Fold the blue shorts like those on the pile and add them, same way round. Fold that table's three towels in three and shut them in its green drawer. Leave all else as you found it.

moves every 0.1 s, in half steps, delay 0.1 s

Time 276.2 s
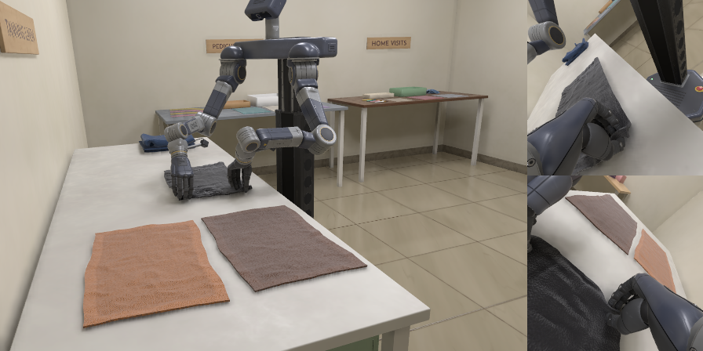C517 R426621597496600498535500406009t515534625i521557626m504559625r487558622l473561609e431573697 L477621615500600500535500406009t515468625i521444625m504442625r488440621l472440609e550578622

R498506509t500507499i500494499m500495500r500494500l500495500 L499502504t500495500i500504501m500504501r500505500l500505500
R498508509i500494500m500495500r500494500l500495500 L498502506t500494499i500504500m500504500r500505500l500505500
Rt500501500m500494500r500494500l500495500 Lt500492499i500506499m500505500r500505500l500506500
R498506506i500492498m500494499r500495499l500495500 Lt500496499i500506498m500505500r500505500l500506500
Ri499497498m500493499l500495500 L500504503m500505500r500505500l500505500
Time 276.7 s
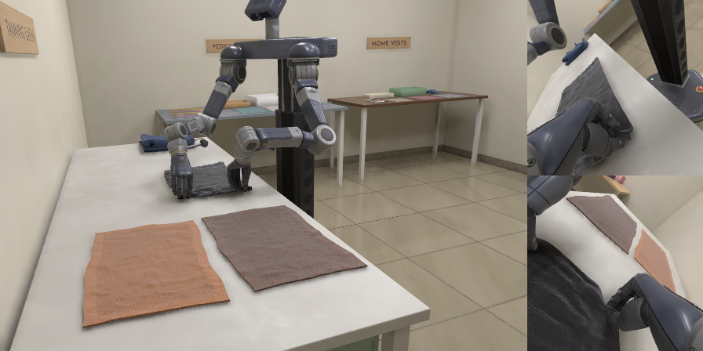C517 R426621598496600498535499406002t515536625i522553626m504553626r487549622l472553609e431574698 L477621615500600500535500406004t515467626i521449626m504448625r487448622l472448609e550578622

Rt501510497i499492497m500497498l500496500 Li500502500m500506500r500505500
Rt503527490i498485494m501493496r500499500 Lt501485496i499506498m500502499
R499506504t506541479i497476489m501489493 Lt503469488i498514494m501505496
Rt507545475i496474487m501487493 Lt506455477i497522489m501509494
L502502501t507453474i498524487m501511493
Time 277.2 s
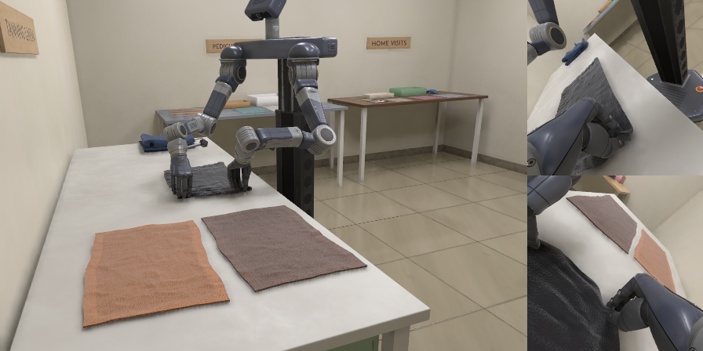C517 R426621599496600498535500406000t515537625i522551626m501551625r487547621l472549609e431574698 L477621615500600499535500406001t514466625i519450625m504450625r487452622l472451609e550578622

Rt507545474i496473486 Li499525487
Lm503511494
hold
R499500504 L500498503
R499492504 L500488503
R500478507t507543475 L501474506
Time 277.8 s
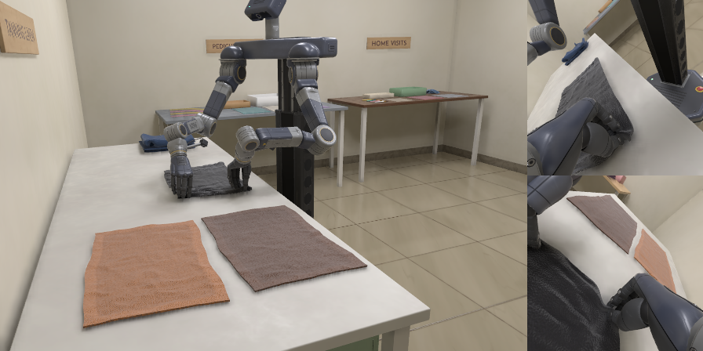C517 R426620599496600498535500406000t514538625i522553626m501551626r487547621l472549609e431574699 L477620615500600500535500406000t515464625i521449626m502451624r487453622l472451609e550578622

R498464509499500502500 L498462509500500500500
R496460512 L497458513
R496462515 L495458516
R495464516 L493460520
R493464522498500499500 L492462524498500499500e493484482
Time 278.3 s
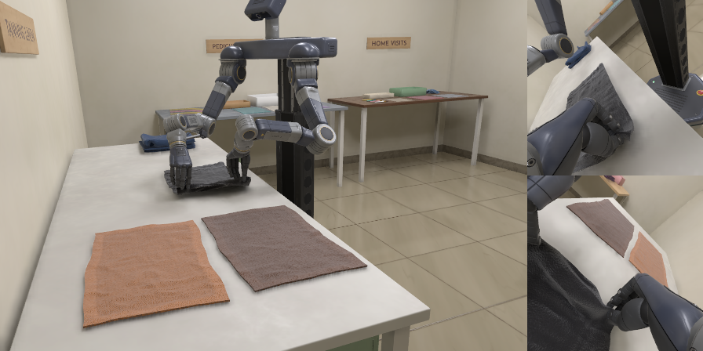C517 R425611601495600498535500406000t514538625i522553626m501551626r487547621l472549609e429574700 L476609619500600500535500406000t515464625i521449626m502451624r487453622l472451609e549577620

R492466527496500499500 L491464528497500498500e499476474
R490470530494500498500 L490466533497500498500e497478475
R488474531494500498500 L489470534497500498500
R490478533492498497500 L488476536494500498500
R489482534491498496500 L486480537491500498500
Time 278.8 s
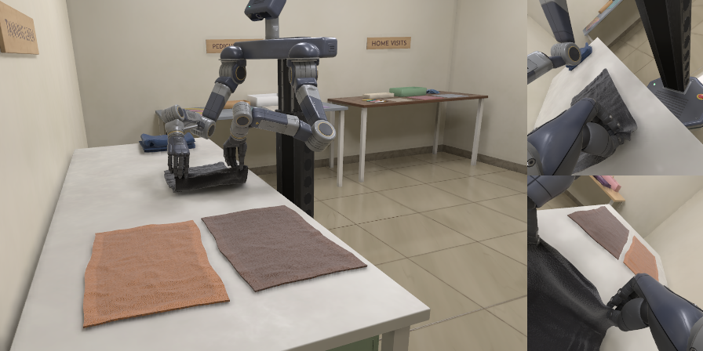C517 R422603609497600492535494407000t514538625i522553626m501551626r487547621l472549609e428578707 L473601627502600496535495406000t515464625i521449626m502451624r487453622l472451609e548573615

R486484537491500496500 L487482540491500498500
R486486537488500496500 L486484542491500496500
R487488540488500496500 L486488545491500496500
R488492536489500494500 L487492540491500498500
R490496530492500497500 L490494533494500498500
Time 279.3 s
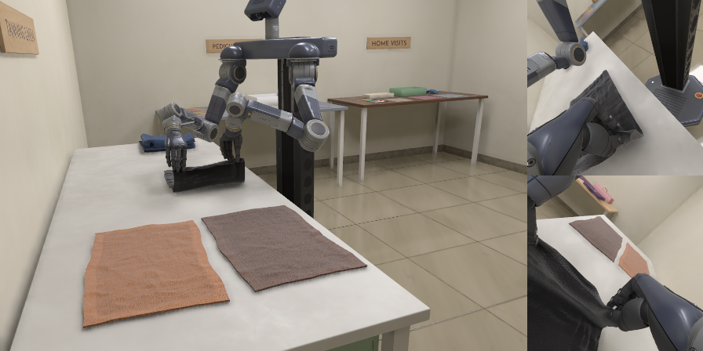C517 R418599618501598481535482408000t514538625i522553626m501551626r487547621l472549609e431584717 L469597637505599487535486407000t515464625i521449626m502451624r487453622l472451609e542572614

R495498519496500499500 L494498521496500499500
R498498509 L497500510
hold
hold
hold
L502498501
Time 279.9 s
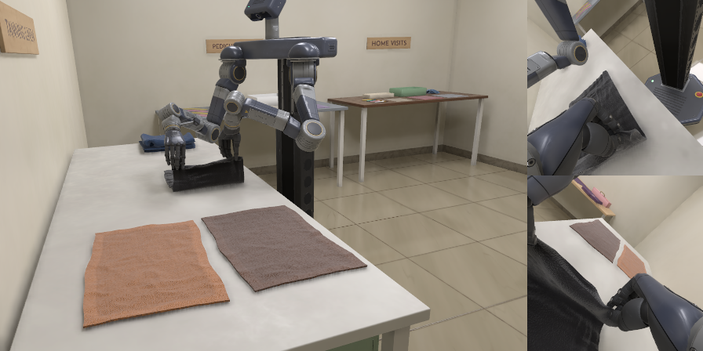C517 R417599621502598480535480408000t514538625i522553626m501551626r487547621l472549609e432585719 L468597640506599485535484407000t515463625i521449626m502451624r487453622l472451609e540572614

hold
R503500500 L503498500
hold
hold
R500498503
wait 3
R497500510497500498500 L497500510498500499500
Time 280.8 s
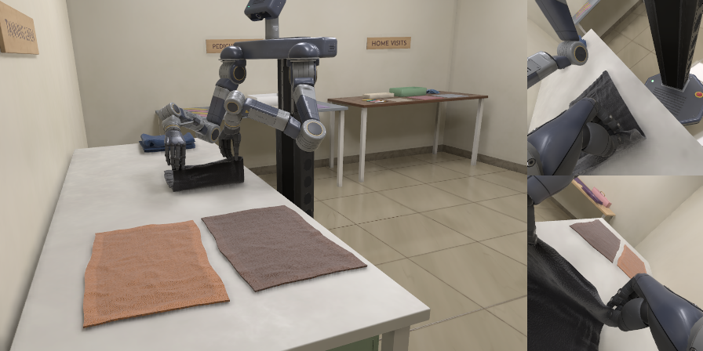C517 R418599620502598480535480408000t514538625i522553626m501551626r487547621l472549609e432585718 L468597639506599485535484407000t515463625i521449626m502451624r487453622l472451609e540572614

R495500519494500498500 L493500522495500496500
R491500528491500496500 L489502534492500497500
R488502536489500494500 L487504540491500498500
R486506537488500496500 L486508542490500497500e468492496
R488506536488500496500 L487510540490500497500
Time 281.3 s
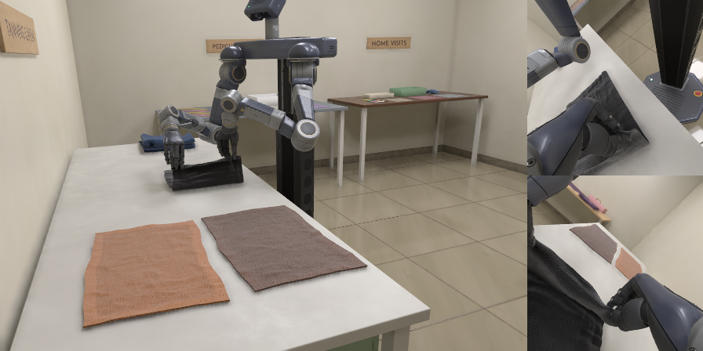C517 R415600627505596471534471410000t514538625i522553626m501551626r487547621l472549609e436589725 L465598647509597478534477409000t515463625i521449626m502451624r487453622l472451609e533571613

R489508534488500496500 L488510536491500498500
R490510533488500496500 L488512536492500497500
R490514533489500494500 L488516536491500496500
R488518531489500494500 L489520534490500497500
R490524530488500496500 L490526533490500497500
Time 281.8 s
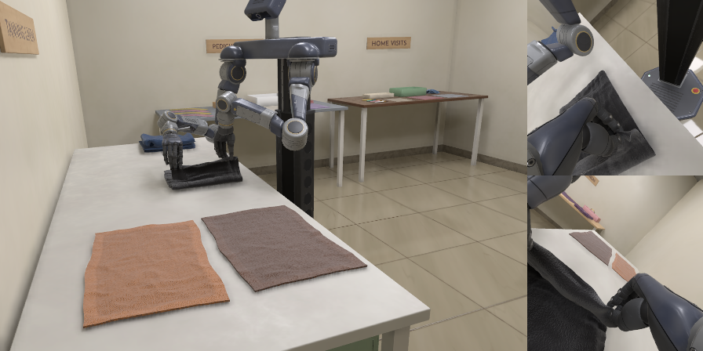C517 R412604636510592461532460414000t514538625i522553626m501551626r487547621l472549609e443592732 L461602657512595470533468411000t516463625i521449626m502451624r487453622l472451609e524571614

R492526527488500496500 L491530531490498497500
R493528522486500495500 L493532525490500497500
R494530521486500495500 L494534521490500497500
R495534516486500495500 L495536516490500497500
R497534513486500495500 L496536515490500497500
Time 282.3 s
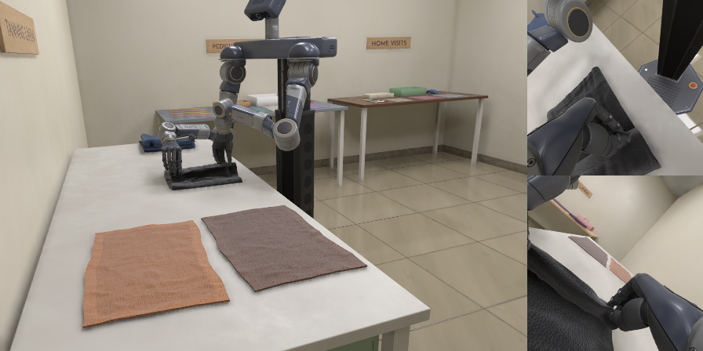C517 R410611641513586451530449419000t514539624i522553627m501551626r487547621l472549609e448594735 L459610662515591461532459415000t516463625i521449626m502452624r487453622l472451609e518571617

R498528509490500497500 L500530510491500498500m503509495
R501520506493500500500 L501522506494500498500
R500510503496500499500 L500512503
R502502501
Lm500511494
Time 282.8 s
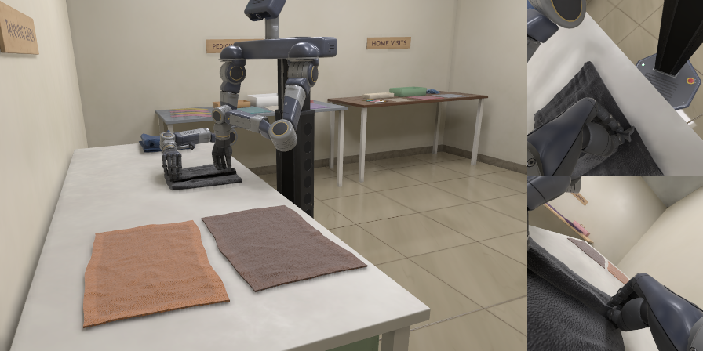C517 R409616642515582444528442423000t514539624i522553627m501551626r487547621l472549609e450594737 L459617664517588456531453417000t516463625i522449626m506451625r487453622l472451609e515572619

hold
hold
Lm503509495
hold
R503498500
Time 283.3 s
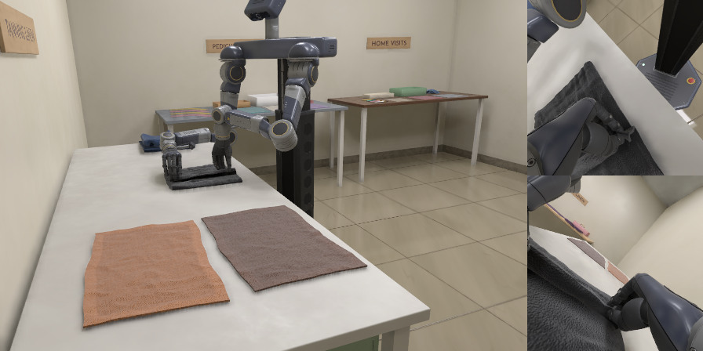C517 R409616642515582444529442423000t514539624i522553627m501551626r487547621l472549609e450594737 L458616664517588456531453417000t516463625i522449626m503452624r487453622l472451609e515573619

hold
R503500500
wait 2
Rt506538479i497475488m503490494r500502501l500502500 Lt504461479i497522489m501507496r500498500l500498500
Rt503518492i499492496m503501498r499512501l498509501 Lt502481491i499503498m500495499r499488501l498491501
Rt501492499i499511499m502514499r499521501l499521501 Lt499506498i499487500m500480501r499479501l499480501
Rt500482501i499518499m501516500r499522500l500522500 Lt499516500i499481500m501477501r499477500l500478500
